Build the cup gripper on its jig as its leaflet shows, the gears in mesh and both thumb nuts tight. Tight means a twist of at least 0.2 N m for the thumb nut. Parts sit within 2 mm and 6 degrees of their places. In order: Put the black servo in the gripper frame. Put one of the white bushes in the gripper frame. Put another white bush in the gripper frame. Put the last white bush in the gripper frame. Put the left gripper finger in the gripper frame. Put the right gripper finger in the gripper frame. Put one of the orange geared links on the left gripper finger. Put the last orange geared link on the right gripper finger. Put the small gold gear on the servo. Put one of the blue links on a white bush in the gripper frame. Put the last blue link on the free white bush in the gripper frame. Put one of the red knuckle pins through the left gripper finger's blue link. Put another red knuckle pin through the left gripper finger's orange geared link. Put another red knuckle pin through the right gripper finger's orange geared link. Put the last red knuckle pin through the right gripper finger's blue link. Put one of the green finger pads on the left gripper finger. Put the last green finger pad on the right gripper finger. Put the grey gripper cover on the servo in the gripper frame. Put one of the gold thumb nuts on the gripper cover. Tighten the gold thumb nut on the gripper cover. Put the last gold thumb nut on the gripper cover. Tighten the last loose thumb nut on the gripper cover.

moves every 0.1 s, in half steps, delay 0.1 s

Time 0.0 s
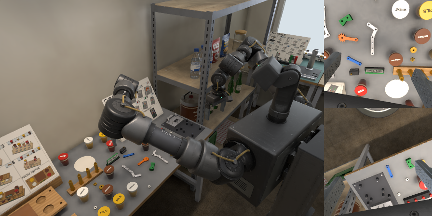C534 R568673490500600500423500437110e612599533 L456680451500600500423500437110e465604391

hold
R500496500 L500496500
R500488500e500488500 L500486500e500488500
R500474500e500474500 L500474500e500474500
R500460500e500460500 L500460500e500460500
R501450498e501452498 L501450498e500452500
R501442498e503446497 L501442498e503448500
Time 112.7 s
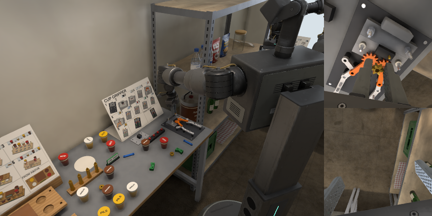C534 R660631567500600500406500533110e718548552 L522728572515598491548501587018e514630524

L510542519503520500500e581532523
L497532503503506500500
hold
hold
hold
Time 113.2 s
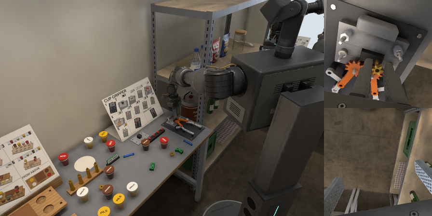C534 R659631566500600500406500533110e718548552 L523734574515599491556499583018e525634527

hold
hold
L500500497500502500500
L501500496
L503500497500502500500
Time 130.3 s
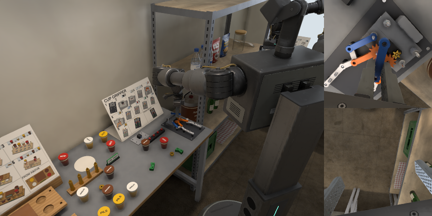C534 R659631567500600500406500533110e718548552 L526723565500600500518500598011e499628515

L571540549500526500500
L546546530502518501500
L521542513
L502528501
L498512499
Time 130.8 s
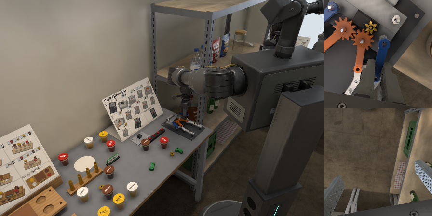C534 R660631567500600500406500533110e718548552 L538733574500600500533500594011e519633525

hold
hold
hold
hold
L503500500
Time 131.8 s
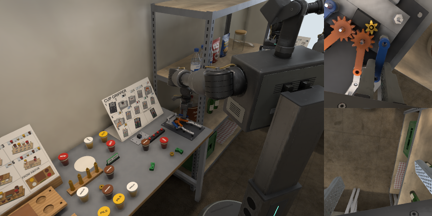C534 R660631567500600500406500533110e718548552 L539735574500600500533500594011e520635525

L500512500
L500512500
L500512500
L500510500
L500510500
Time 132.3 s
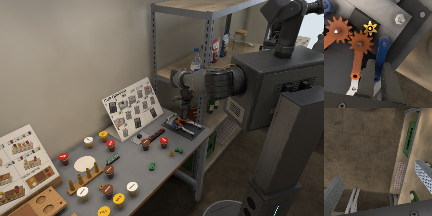C534 R659631567500600500406500533110e718548552 L539738574500600500533500594011e522637525

L500508500
hold
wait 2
L498500499500500500514
L500500500500500500506
hold
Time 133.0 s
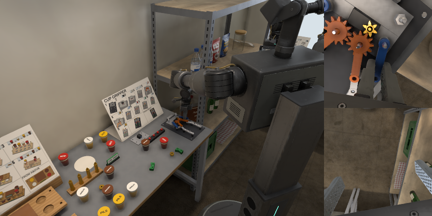C534 R659631567500600500406500533110e718548552 L539739574500600500533500594011e523638525

hold
L498488499
L498468499
L499446489500498500511
L501430472500492500500e437456487
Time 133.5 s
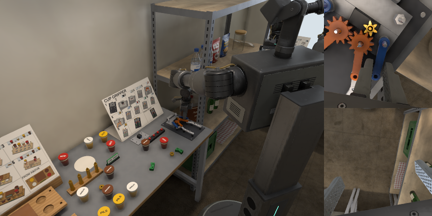C534 R660631567500600500406500533110e718548552 L539737574500600500533500594017e521636525

L498434442500486500500e419462474
L493448417500480500500
L484470398498478499500
L473482394498476499500e416492442
L455492399498476499500e420480443
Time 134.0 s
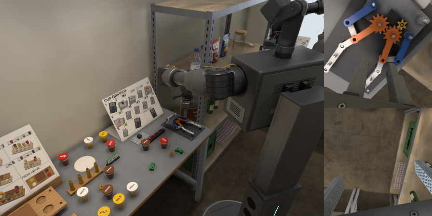C534 R660631567500600500406500533110e718548552 L538723560499600501522499598028e502630517

L438496413498476499500
L416500434498476499500
L402504459498476499500
L393508486498476499500
L390514504498476499500
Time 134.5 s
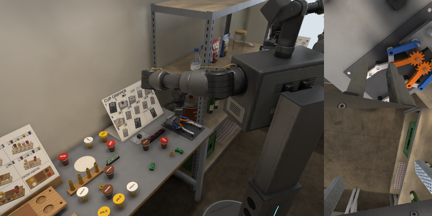C534 R660631566500600500406500533110e718548552 L519722541500600501500499600028e482626499

L398518519500478500500
L411526526499480502500
L436532524502484501500
L464536514502490501500
L485530505
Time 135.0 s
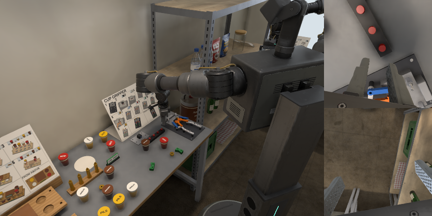C534 R659631567500600500406500533110e718548552 L499727545500600500484500599028e480627496

hold
L500504500
hold
hold
L503514500
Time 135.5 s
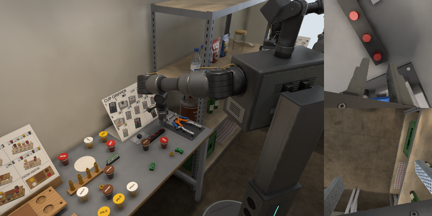C534 R659631567500600500406500533110e718548552 L497731545500600501482499598028e481630496

L503528500
L504542498
L501542498
L501534498
L500522500
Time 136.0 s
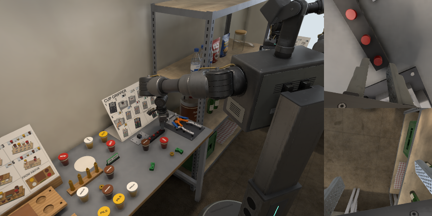C534 R659631567500600500406500533110e718548552 L497739545500600500482500598028e484635497

L500514500500498500500
L501510498
L500506500
hold
hold
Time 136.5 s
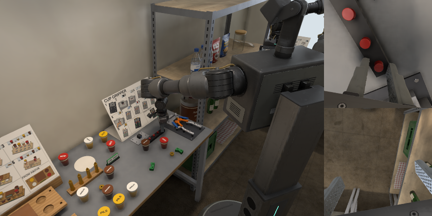C534 R659631567500600500406500533110e718548552 L497742545500600500481500598028e485637497

hold
L500500500500500500479
hold
hold
hold
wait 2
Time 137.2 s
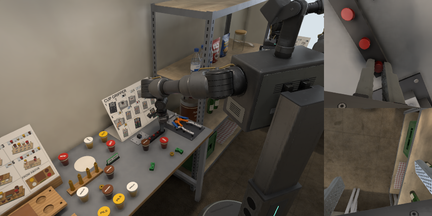C534 R659631567500600500406500533110e718548552 L497742545500600500481500598013e485637497

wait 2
L500476500
L500448500
L502414501
L511400499
L539404505
L571426510
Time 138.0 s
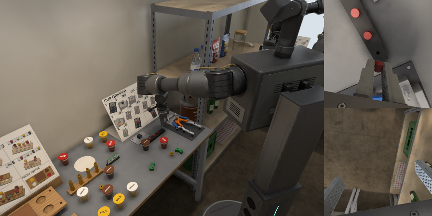C534 R659631567500600500406500533110e718548552 L498728545500600501481499598013e480629495

L600462513
L610496514
L591536511e548528545
L564560509
L530566505
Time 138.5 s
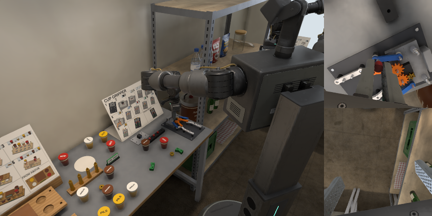C534 R660631567500600500406500533110e718548552 L521723548500600500482500598013e489630505

L510554501
L500530500
hold
hold
hold
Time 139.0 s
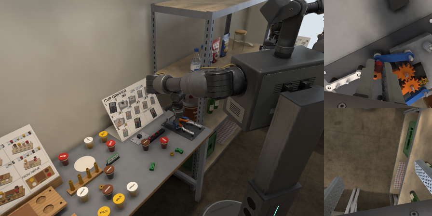C534 R659631567500600500406500533110e718548552 L523732549500600500481500598013e491634506

hold
L501500498
L503502500
L503506500
L503510500
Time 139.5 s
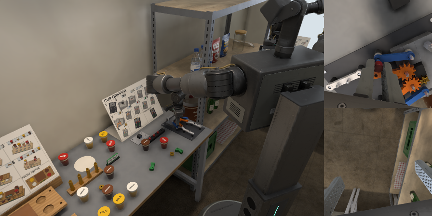C534 R659631567500600500406500533110e718548552 L523732549500600500481500598013e491635506

L501510498
L500510500
L497510500
L500510500
L500510500
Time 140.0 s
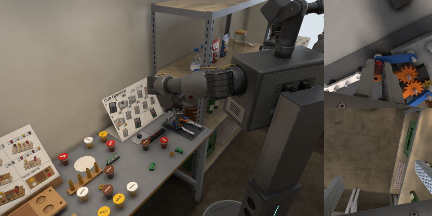C534 R659631567500600500406500533110e718548552 L523735549500600500481500598013e492636506

L500510500
L498510499
L500506500
L500504500
hold
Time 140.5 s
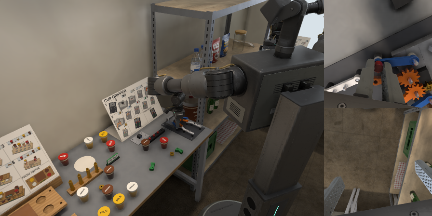C534 R659631567500600500406500533110e718548552 L523737549500600500482500598013e493637506

hold
hold
L500500500500502500514
L500500500500502500506
L500500500500500500500
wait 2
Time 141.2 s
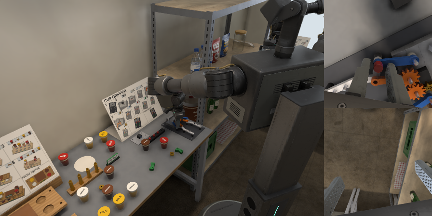C534 R659631567500600500406500533110e718548552 L523737549500600500482500598019e493637506

hold
L500488500
L500468500
L488446495500500500509
L468432488
L441438480
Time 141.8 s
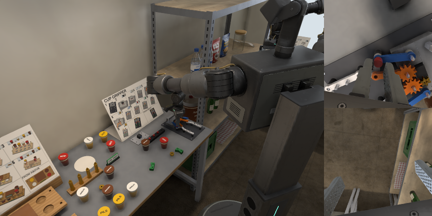C534 R660631567500600500406500533110e718548552 L522730548500600500482500598019e489632504

L416458471
L400484465e445472444
L394498466e451478444
L402512467
L417526470
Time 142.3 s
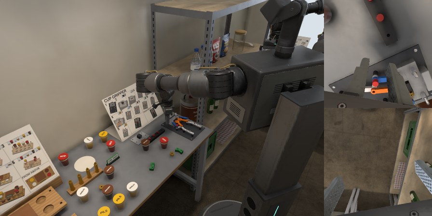C534 R659631566500600500406500533110e718548552 L503723542500600500482500598028e478626494

L439536478
L467540489500498500500
L491532498
L500518500
hold
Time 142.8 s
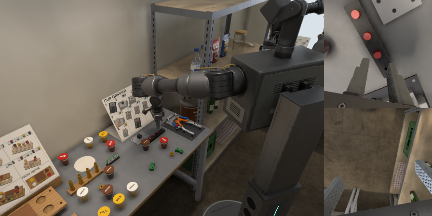C534 R659631567500600500406500533110e718548552 L491731538500600500481500598028e476629488

hold
hold
L500514500
L500530500
L501542498
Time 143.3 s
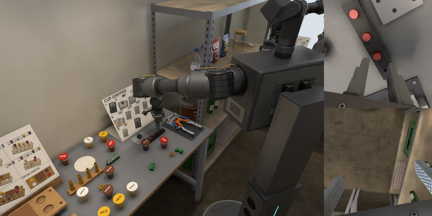C534 R659631566500600500406500533110e718548552 L491733538500600500481500598028e476630488

L500542500
L502534501
L500524500
L500514500
L500510500
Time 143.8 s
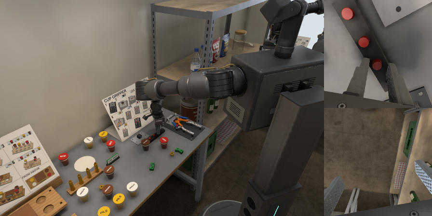C534 R659631567500600500406500533110e718548552 L491741538500600500481500598028e479635490

hold
L500502500
hold
L500500500500500500479
L500500500
hold
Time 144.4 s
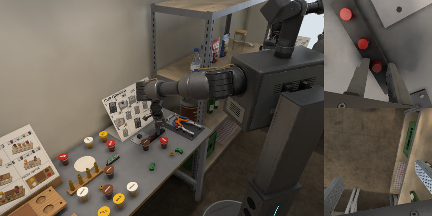C534 R659631567500600500406500533110e718548552 L491742538500600500481500598014e480636490

hold
hold
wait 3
L500480500
L500456500
L502426501
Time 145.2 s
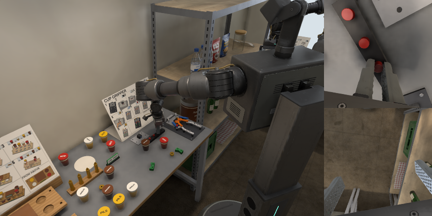C534 R659631567500600500406500533110e718548552 L491739538500600500481500598013e478634489

L506408502e476442494
L527410508
L555422516
L581448526
L597470532
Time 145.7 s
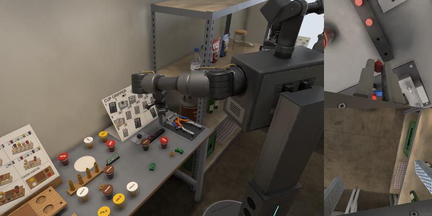C534 R659631566500600500406500533110e718548552 L497720540500600501481499598013e475625490

L604490536
L603500535
L603512535e560506568
L595524531e564504567
L574542525e559516552
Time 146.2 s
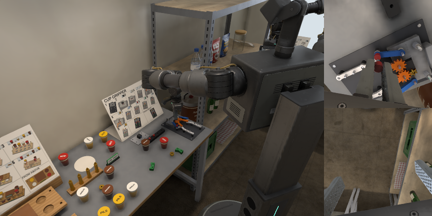C534 R659631567500600500406500533110e718548552 L522719548500600500481500598013e486626504

L551556515
L522556506
L507546501
L498526499
hold
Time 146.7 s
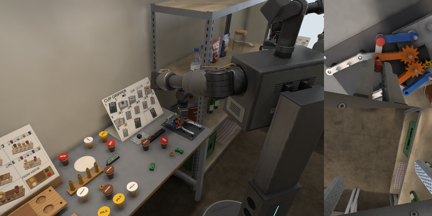C534 R659631567500600500406500533110e718548552 L531732551500600500481500598013e496633511

L500500500
hold
hold
hold
L500500497
L503502497
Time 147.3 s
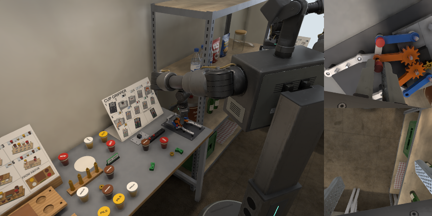C534 R660631567500600500406500533110e718548552 L531732551500600500481500598013e496633511

L503506497
L501508498
L500510500
L500510500
L502510501
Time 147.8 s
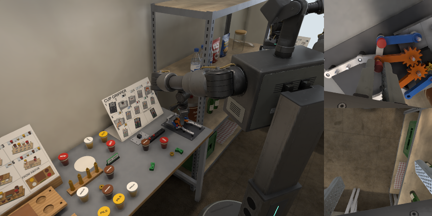C534 R660631567500600500406500533110e718548552 L531733551500600500481500598013e497634511

L500510503
L500510503
L500510500
L500510500
hold
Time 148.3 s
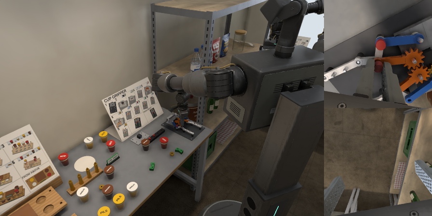C534 R660631567500600500406500533110e718548552 L531736551500600500481500598013e498635511

L500504500
hold
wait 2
L500500500500500500514
L500500500500500500506
hold
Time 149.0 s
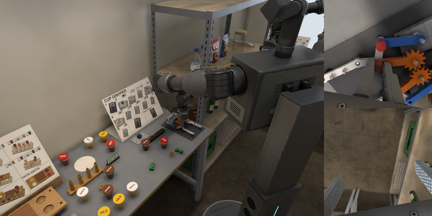C534 R659631567500600500406500533110e718548552 L531737551500600500481500598014e498636511

hold
hold
hold
L498486499
L498464499
L485442492500500500509
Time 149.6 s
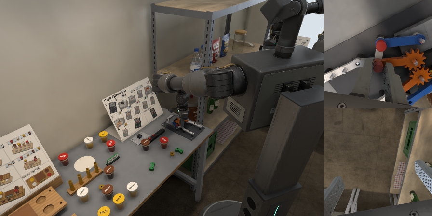C534 R659631567500600500406500533110e718548552 L531735551500600500481500598019e497634511

L462434483
L430442468
L407460458
L393480452e429468432
L391492452
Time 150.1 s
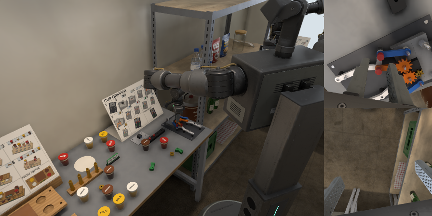C534 R660631567500600500406500533110e718548552 L520723546500600500481500598028e486627504

L392500450
L393506452
L399516454
L407526458
L430538468
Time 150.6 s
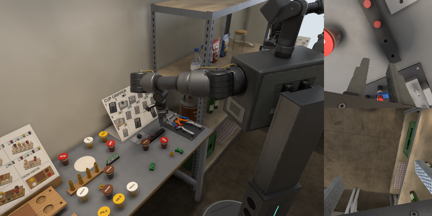C534 R659631567500600500406500533110e718548552 L494723534500600500481500598028e473623487

L462542483
L487534494
L499518502
hold
hold
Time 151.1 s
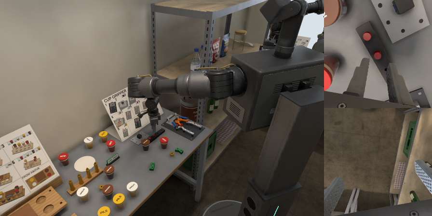C534 R659631567500600500406500533110e718548552 L484731530500600500481500598028e472626482

hold
hold
hold
L501514498
L501528498
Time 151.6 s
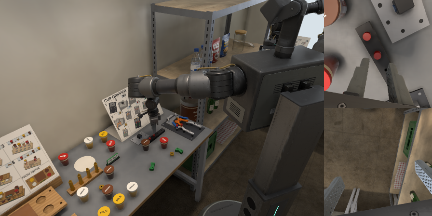C534 R659631566500600500406500533110e718548552 L484731530500600500481500598028e472627482

L500542497e511518509
L498542499
L500536500
L500524500
L500514500
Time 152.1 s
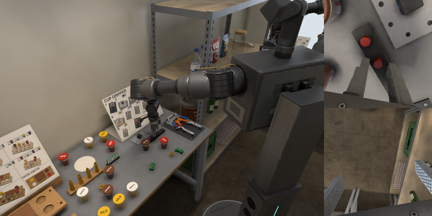C534 R659631567500600500406500533110e718548552 L484740530500600500481500598028e474631484

L500508500
hold
L501504498
L500502500
L500500500500500500479
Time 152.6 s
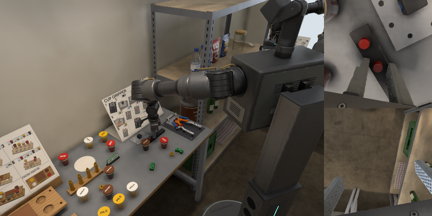C534 R659631567500600500406500533110e718548552 L484742530500600500481500598028e475633484

hold
hold
hold
hold
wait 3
L501478498
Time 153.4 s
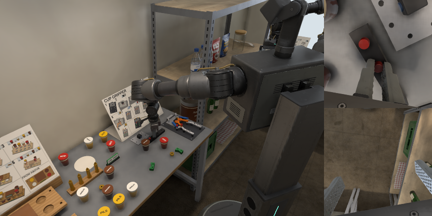C534 R659631567500600500406500533110e718548552 L484742530500600500481500598013e475632484

L501454498
L502424501
L506408505
L529410518
L557426535
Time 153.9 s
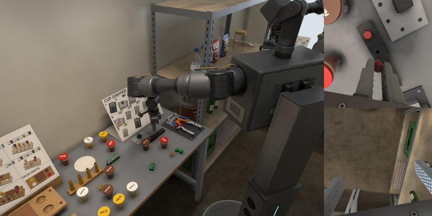C534 R659631566500600500406500533110e718548552 L485727530500600501481499598013e471625482

L582452549e525480557
L591472557e539490571
L597486559
L597494559
L596498558
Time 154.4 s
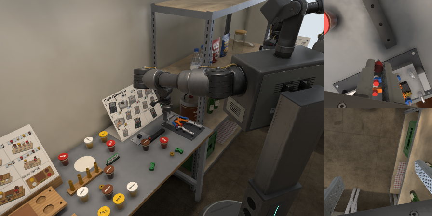C534 R660631567500600500406500533110e718548552 L505718543500600500481500598013e477621494

L596500558
L596502558
L596506558502502501500
L596512558
L593522555e584518558
